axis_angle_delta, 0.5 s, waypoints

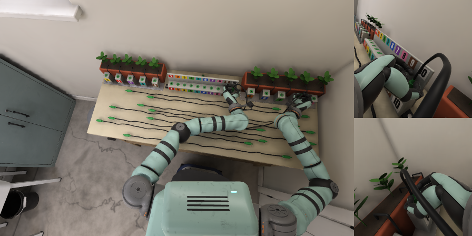R 635 -405 86, 94 6 -35, 9 -99 7, 0, tips 17 31 89, 16 45 90, 6 37 55. L 637 -87 75, 91 -28 -31, -32 -94 -9, 10, tips 14 -23 91, 15 -55 92, 5 -36 63. Base. Camera 195 42 940, 25 15 -96, 17 -98 -10

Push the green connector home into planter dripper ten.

right position: 0.0 0.0 -0.2; rotation: 0.43 0.89 -0.15 0.8; gripper: 0.1; thumb: -0.2 -0.2 0.0; index: -0.1 0.4 0.0; middle: 0.0 -0.1 0.4
left position: 0.0 -0.1 -0.2; rotation: 0.58 0.78 0.23 0.1; gripper: 1.0; thumb: 0.0 0.0 0.0; index: 0.0 0.0 0.1; middle: 0.0 0.0 0.0
base: 0.0 0.0 0.0
